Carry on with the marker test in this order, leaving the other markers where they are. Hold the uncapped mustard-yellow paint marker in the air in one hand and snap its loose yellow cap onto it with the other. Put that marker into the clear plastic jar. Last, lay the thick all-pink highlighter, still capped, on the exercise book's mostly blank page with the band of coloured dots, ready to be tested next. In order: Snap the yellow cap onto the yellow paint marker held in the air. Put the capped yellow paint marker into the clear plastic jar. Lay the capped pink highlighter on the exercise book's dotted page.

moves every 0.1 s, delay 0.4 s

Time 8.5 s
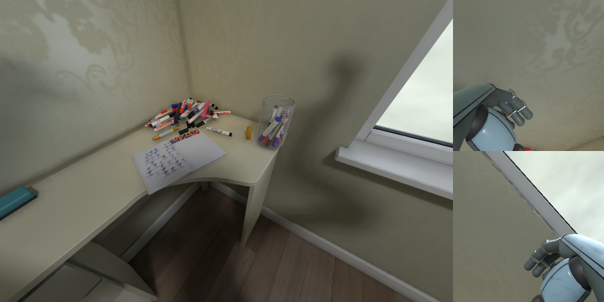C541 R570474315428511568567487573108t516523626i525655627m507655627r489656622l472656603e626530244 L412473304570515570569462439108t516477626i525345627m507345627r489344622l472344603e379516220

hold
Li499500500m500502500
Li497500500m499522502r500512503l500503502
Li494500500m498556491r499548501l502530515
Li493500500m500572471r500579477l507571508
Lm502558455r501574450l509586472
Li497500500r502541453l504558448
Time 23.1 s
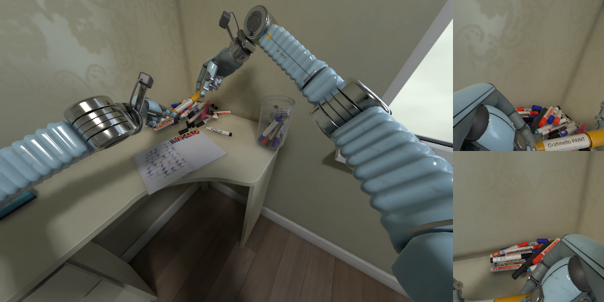C541 R478547380461576448444526579000t517569628i517599627m507569566r490565557l478563550e556533316 L456556360565557551563498422000t518426627i517400628m507433579r491436557l478437550e394554265

Rt502515496i503483495 Lt499484493i504520493
Rt502518495i504480494 Lt499481493i504523492
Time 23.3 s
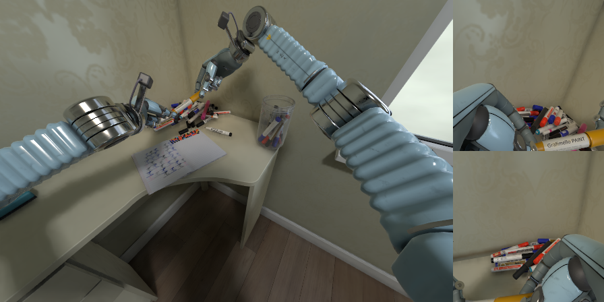C541 R478548379461576448444526579000t517568628i518599628m507569566r490565557l478563550e556533316 L456556360564557551563498423000t518426627i517400628m507432579r491436557l478437550e393554265

R496501496t502519494i504479493 Lt499481492i503524491
R494502494t502518494
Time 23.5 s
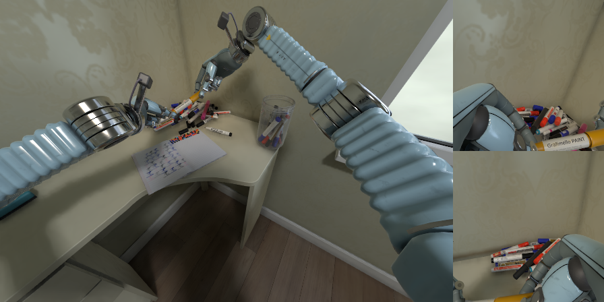C541 R478548379461576448444526579000t517568628i518599628m507569566r490565557l478563550e556533316 L456556359564557551563498423000t518425627i517400628m507432579r491436557l478437550e393554265

R492503493 Lm501501496
R491503492
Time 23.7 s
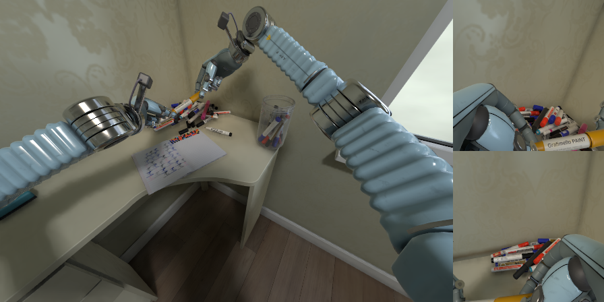C541 R478548379461576448444526579000t517569628i517599627m507569566r490565557l478563550e556533316 L456556359564557551563498423000t518425627i519400628m506433579r491436557l478437550e393554265

R491503491
R492504491t506518494
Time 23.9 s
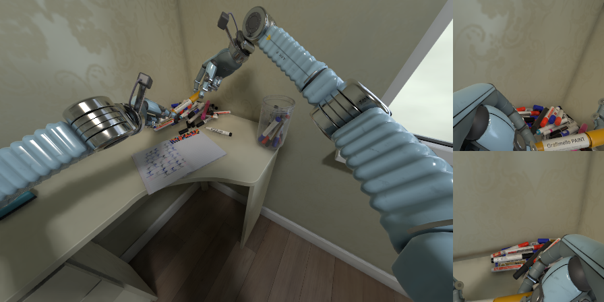C541 R477548379461576448445526579000t517569628i522599628m507569566r490565557l478563550e556533316 L456556359564558551563497423000t518425627i517400627m506432579r491436557l478437550e393554265

R492503492
hold
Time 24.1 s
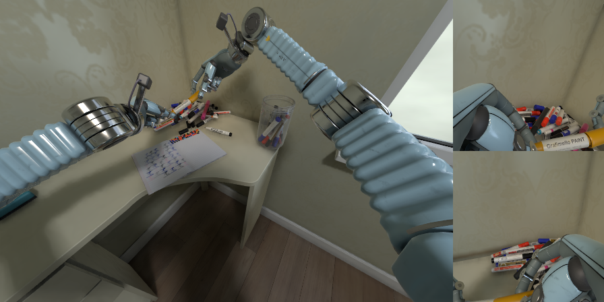C541 R477548379460576448445526579000t516570628i524598627m507569566r490565557l478563550e557534316 L455556359564558551563497423000t517425627i517400627m506432579r491436557l478437550e393554264

hold
hold
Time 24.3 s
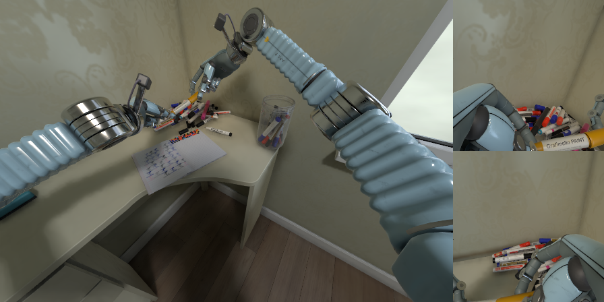C541 R476548378460576448445526579000t514570628i525598627m507570565r490565557l478563550e557534316 L455556359564558551564497423000t517425627i517400627m506432579r491436557l478437550e393554264

R493504493t505518494i496479493
R491505491
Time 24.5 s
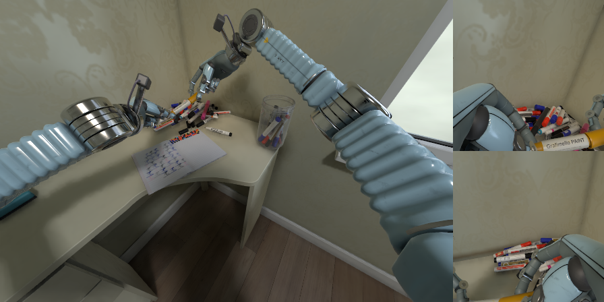C541 R475548377460576448445526579000t516570628i525598627m507570565r490565557l478563550e557534316 L455556359564558551564497423000t517425627i517400627m506432579r491436557l478437550e393554264

Rt500517494i494481493m500499501
Ri490484494
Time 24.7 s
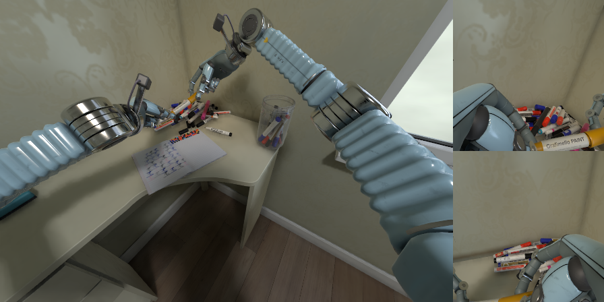C541 R475548377460576448445525580000t517569628i525598627m507570565r490565557l478563550e557534316 L455556359564558551564497423000t517425627i517400627m506432579r491436557l478437550e393554264

hold
Ri502479493
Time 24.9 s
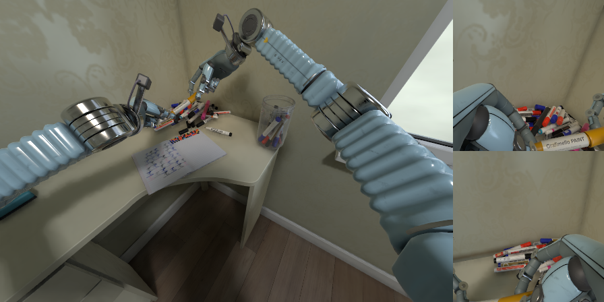C541 R475548377460576448445525580000t517569628i527597627m507569565r490565557l478563550e557534316 L455556359564558551564497423000t517425627i517400627m506432579r491436557l478437550e393554264

hold
R497503495
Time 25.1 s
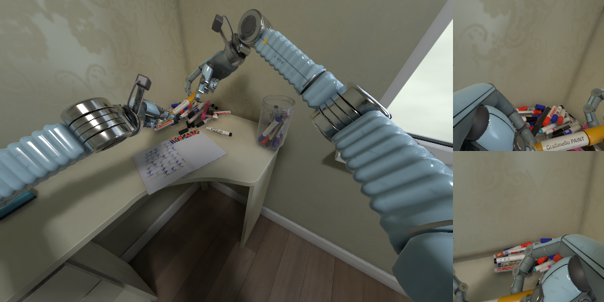C541 R475548377460576449446525580000t517569628i528597627m507569565r490565557l478563550e557535316 L455557359564558551564497423000t516426627i517402626m506432579r491436557l478437550e393554264

R500502497
R502501499
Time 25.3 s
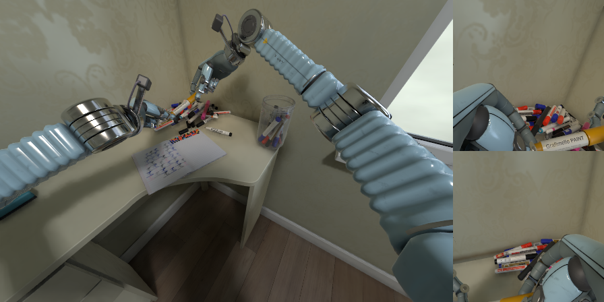C541 R474548377459576449445525580000t515569628i519598627m507570565r490565557l478563550e557535316 L455557359564558550564497423000t517426627i517401626m506432579r491436557l478437550e393554264

R504500501
R505499502
